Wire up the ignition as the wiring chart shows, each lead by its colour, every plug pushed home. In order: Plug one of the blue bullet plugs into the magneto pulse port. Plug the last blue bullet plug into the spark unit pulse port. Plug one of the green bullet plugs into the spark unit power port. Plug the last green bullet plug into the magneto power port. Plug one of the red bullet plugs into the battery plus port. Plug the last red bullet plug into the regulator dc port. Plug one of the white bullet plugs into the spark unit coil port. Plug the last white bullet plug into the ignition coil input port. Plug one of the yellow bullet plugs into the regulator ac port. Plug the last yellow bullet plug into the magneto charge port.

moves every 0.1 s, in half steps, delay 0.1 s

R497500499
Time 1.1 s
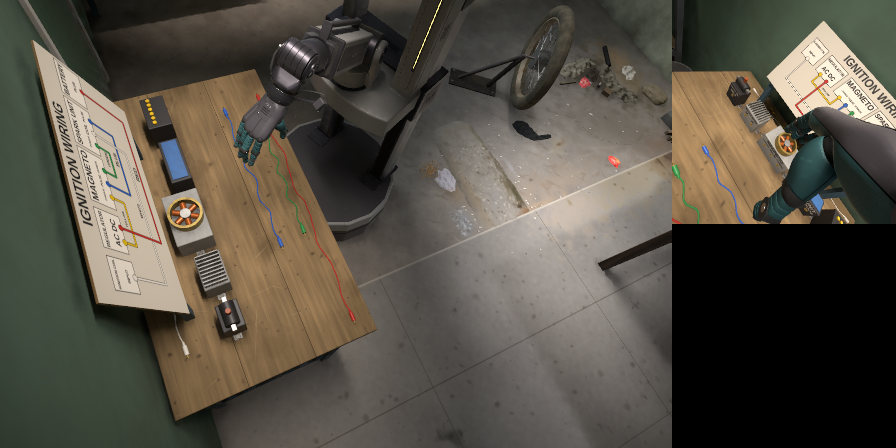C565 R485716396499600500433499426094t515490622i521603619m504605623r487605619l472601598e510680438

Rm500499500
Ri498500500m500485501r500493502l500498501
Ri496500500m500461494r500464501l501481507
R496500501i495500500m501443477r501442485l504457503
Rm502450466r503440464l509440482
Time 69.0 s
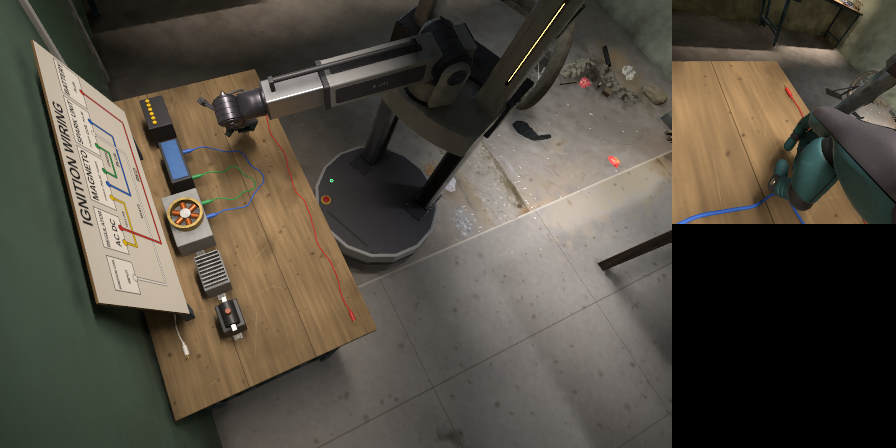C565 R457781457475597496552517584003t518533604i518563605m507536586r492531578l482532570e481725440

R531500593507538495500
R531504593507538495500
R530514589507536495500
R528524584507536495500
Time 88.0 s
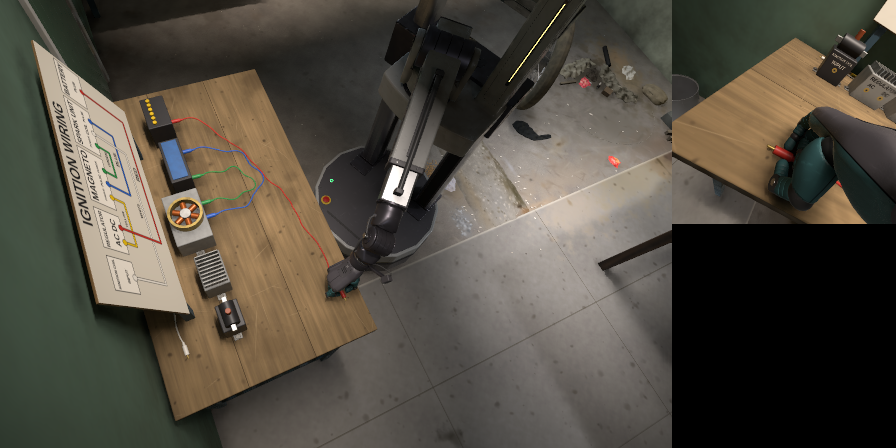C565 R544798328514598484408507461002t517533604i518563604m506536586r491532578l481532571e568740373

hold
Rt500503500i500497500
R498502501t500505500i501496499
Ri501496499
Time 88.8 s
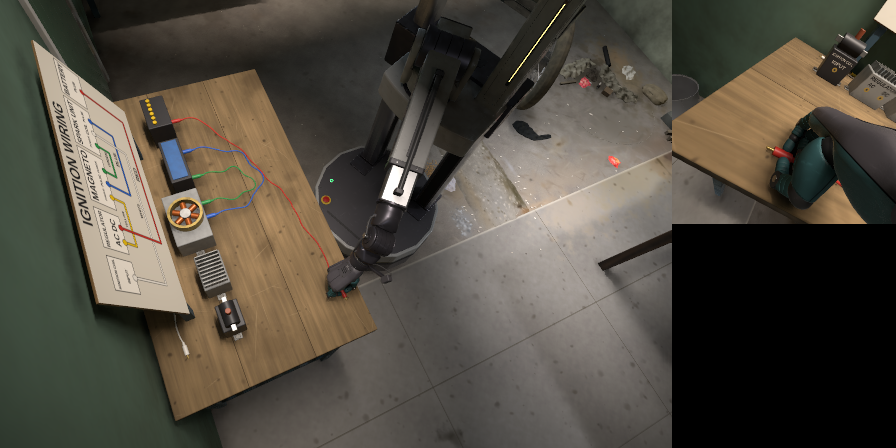C565 R544798328514598484408507460000t518536604i519559604m506536586r491532578l481532570e568740373

Ri503486491m500498496r500499496l502499496
R498502501t502518489i503485491m500498496r500499496l502499496
Rm500499496r500499496l501499496
Rm500499496r500499496l501499496
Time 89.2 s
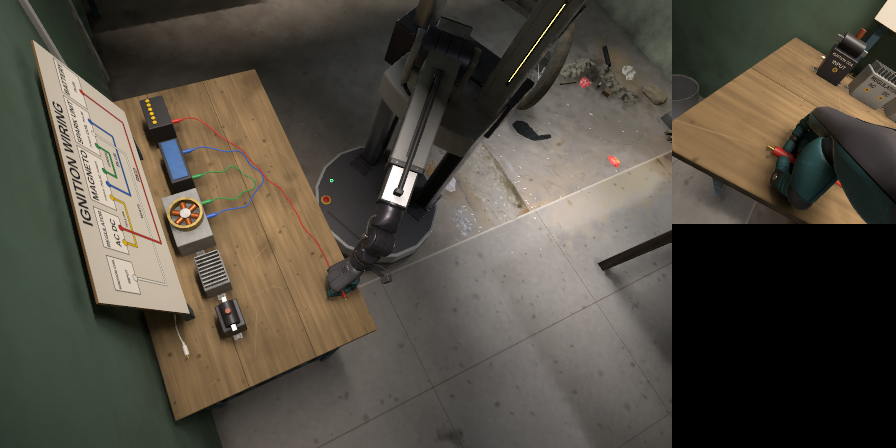C565 R544798328514598484408507460000t518537603i519557602m506534581r492530573l483531565e568740373

Rm501499496r500499496l501500496
Rt502517488m501499496r500499496
Rm500499496r500499496l500500498
Rm500499496r500500496l500500498
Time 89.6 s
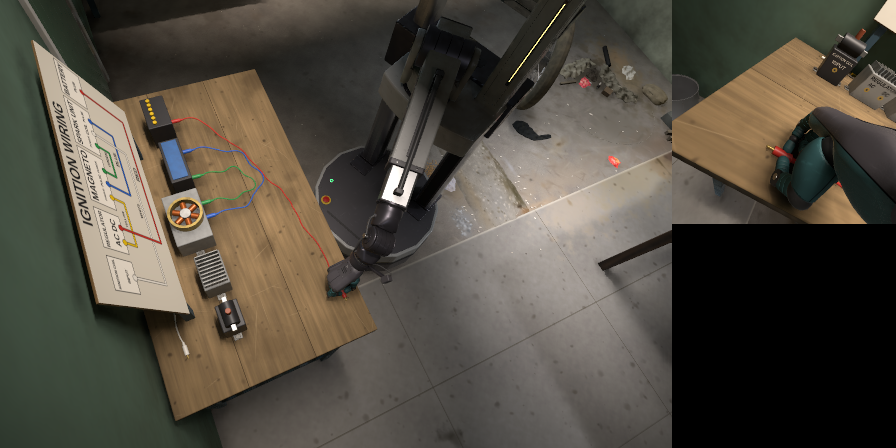C565 R544798328514598484408507460000t518538604i519557602m507533576r492529569l484530560e568740373

hold
Rm500500497r500500496l500501499
R498494501
R498486501
R492470501500504500500
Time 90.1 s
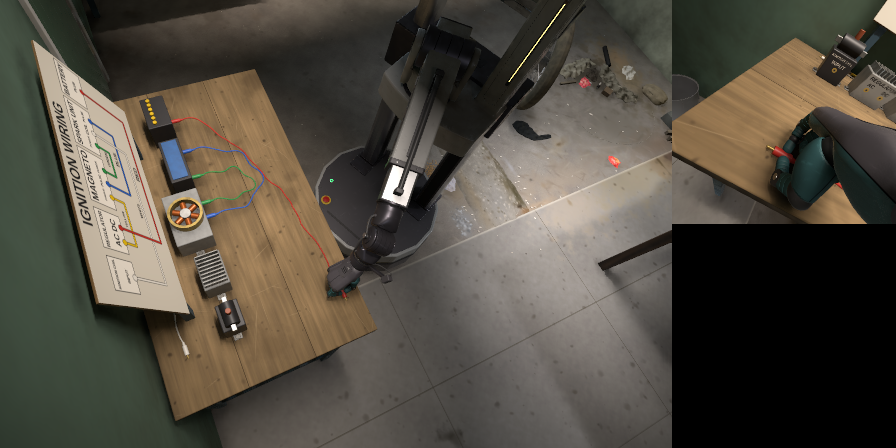C565 R544797328514598484408507460000t518538604i519557603m507532571r492529564l483531557e568740373

R484452504499510498500
R478440509499520498500
R474434510502532499500t502518487m500500499
R466442511502538499500
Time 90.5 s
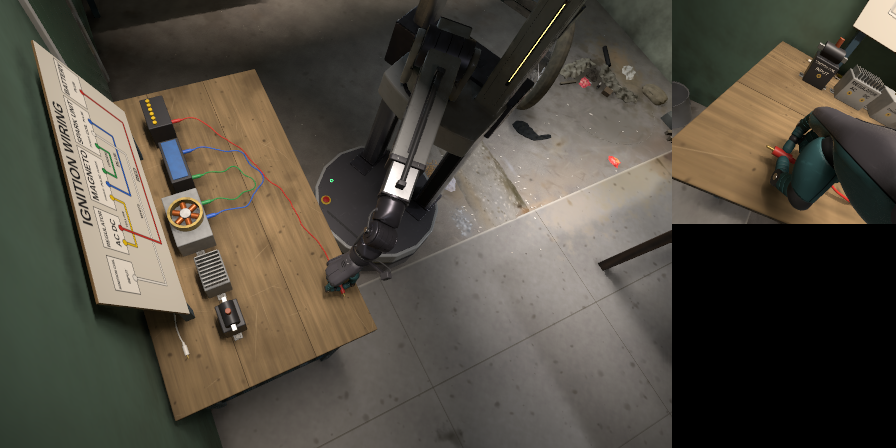C565 R541787330513597482405508470000t518538604i519557603m507532571r492528564l483531557e568733373

R458456514501540497500
R447472518501540497500
R438486522502540499500
R432496524500540500500
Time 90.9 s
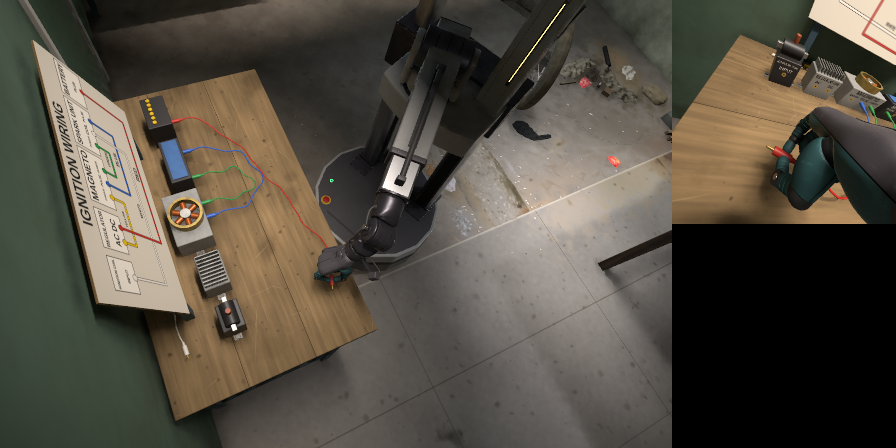C565 R532779333509597480400509498000t518538604i519557603m507532570r492528564l483531557e564724371

R429500523500540500500
R428500523502542499500
R428500525501540497500
R428500525499540498500
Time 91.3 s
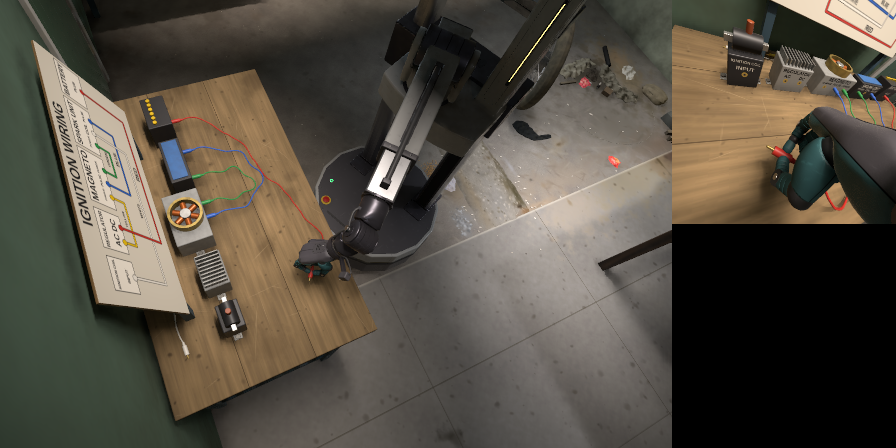C565 R519779337505597478403510524000t518538604i519557603m507532570r492528564l483531557e555724368

R430500525500540500500
R429500523502540499500
R429500523502540499500
R429502523500540500500
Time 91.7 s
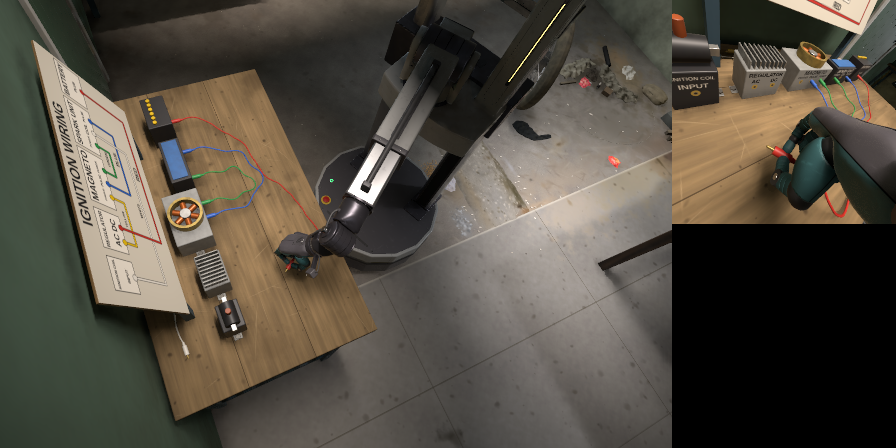C565 R503778343499597477416512553000t518538604i519557603m507532570r492528564l483531557e542724364

R430504525500540500500
R432510524499540498500
R436518522499540498500t502518486i503486491
R439530521500540500500
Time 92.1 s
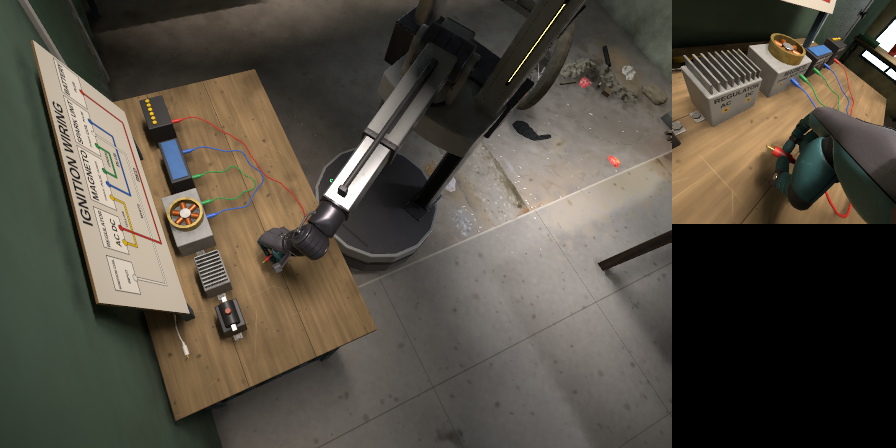C565 R488780348493597477435513575000t518538604i519557603m507532570r492528564l483531557e528724361

R443538520500540500500
R451540517500534500500
R456534515500522500500
R471524509500510500500
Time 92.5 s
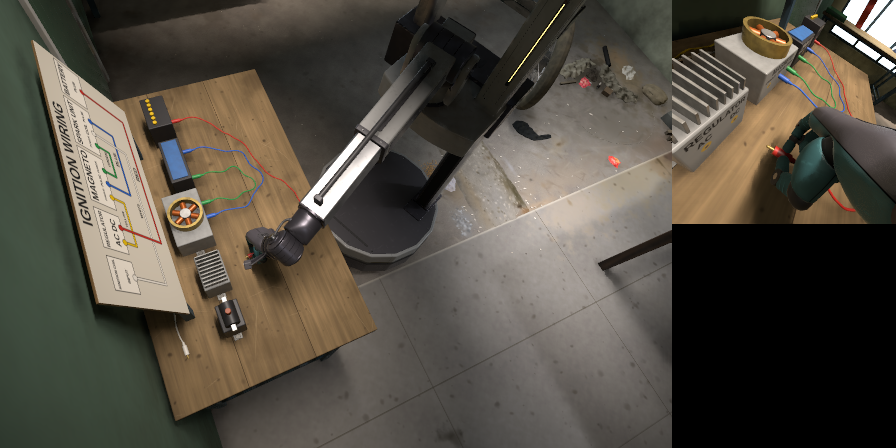C565 R477787352488597479457513589000t518538604i519557603m507532570r492528564l483531557e515731358

R487510505
hold
hold
R498500501
R485500495499502498500
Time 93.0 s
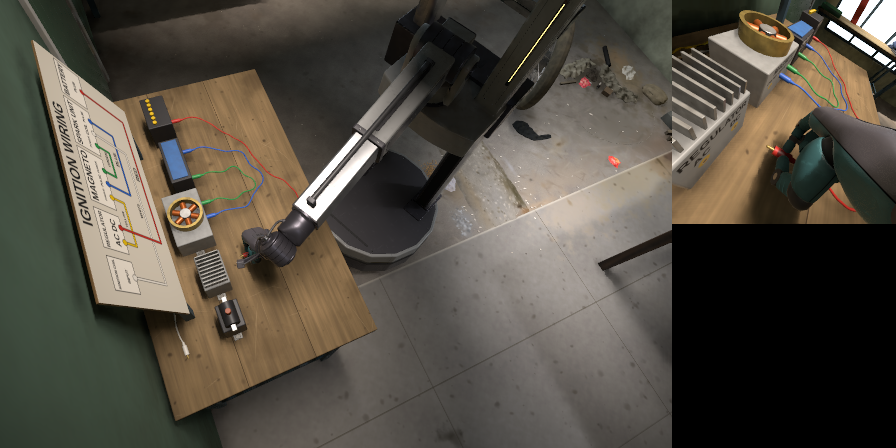C565 R475789352487597480459513590000t518538604i519557603m507532570r492528564l483531557e511733358

R465500486501502497500
R454500479501502497500
R456500480501502497500
R467498487501502497500
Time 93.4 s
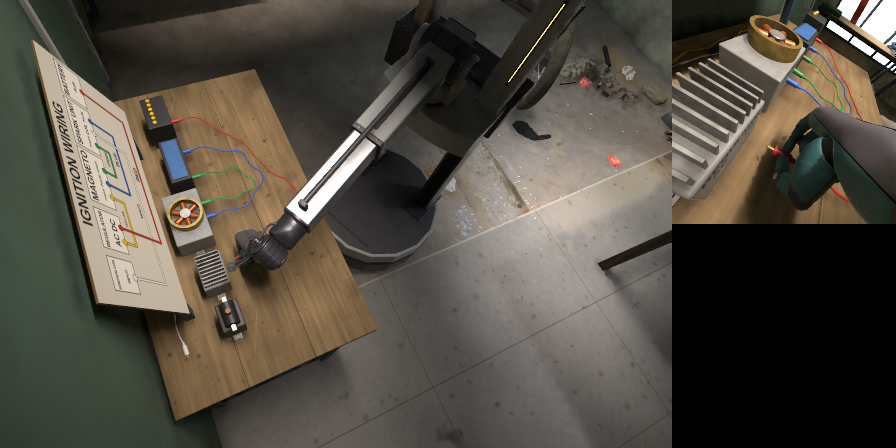C565 R469790350488597480461513591000t518538604i519557603m507532570r492528564l483531557e505733355

R477498491
R485500495
R490500497
R493500498
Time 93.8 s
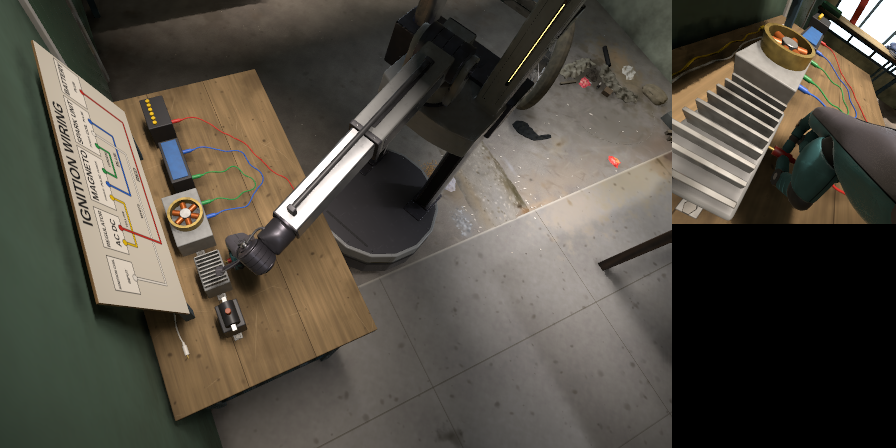C565 R464789348489598481462513591000t518538604i519557603m507532570r492528564l483531557e499733352

R493500498
R493500498
hold
hold
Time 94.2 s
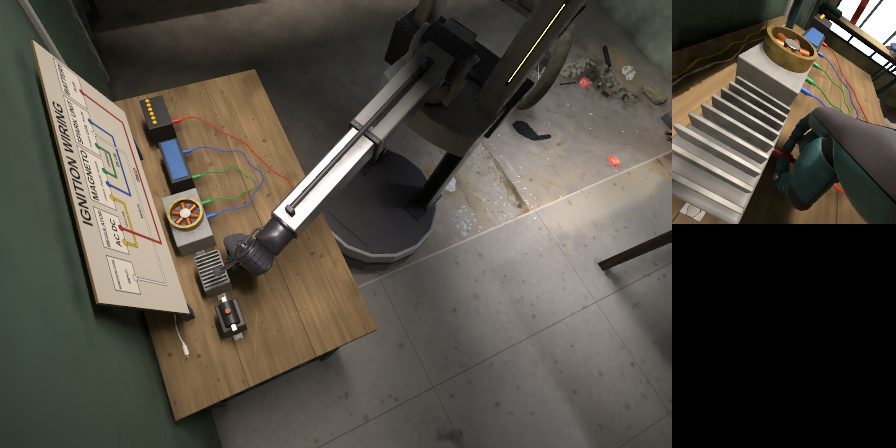C565 R463789347489598481462513591000t517538604i519557603m507532570r492528564l483531557e498733351

hold
R492500497500506500500
R486500492500512500500
R484500491500514500500
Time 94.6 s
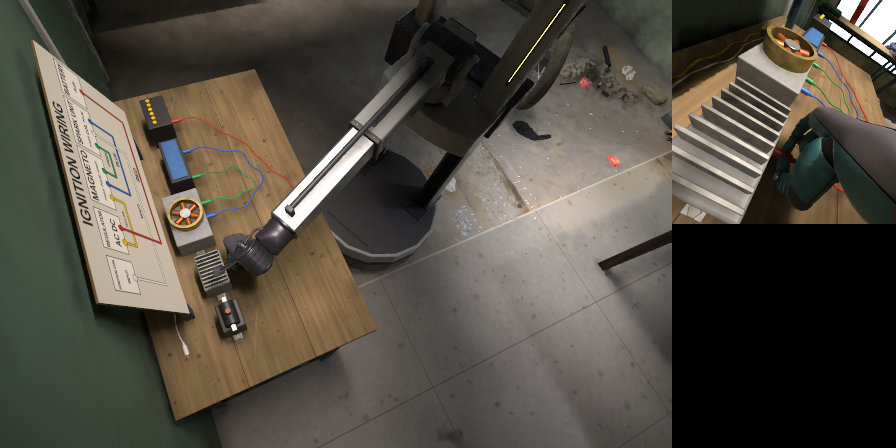C565 R463789347489598481463513592000t517538604i519557603m507532570r492528564l483531557e498733351

R485500493500514500500
R485502493t504518485i503486492
R485502493500504500500
hold
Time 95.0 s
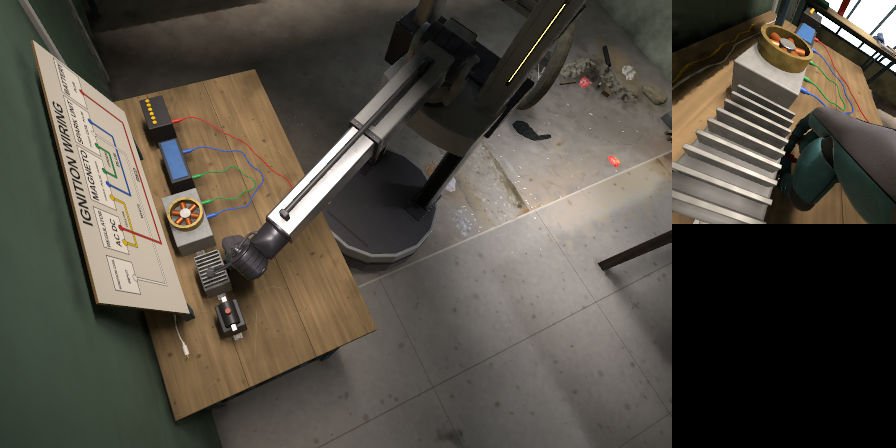C565 R461789346487598482471513595000t515538604i519557603m507532570r492528564l483531557e495733348

hold
hold
R496502500500492500500
R501502502500486500500
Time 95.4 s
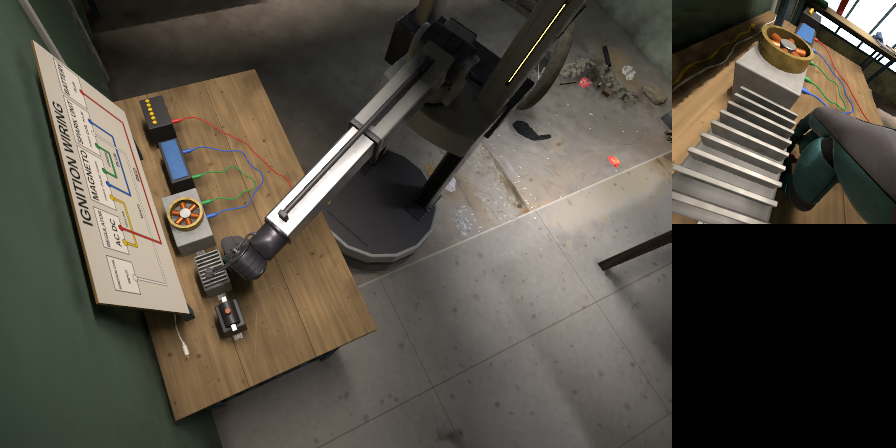C565 R460789346486597482471513595000t515539604i519557603m507532570r492528564l483531557e495733348

R503502501499486498500
R503502501499488498500
R501500502500492500500
hold
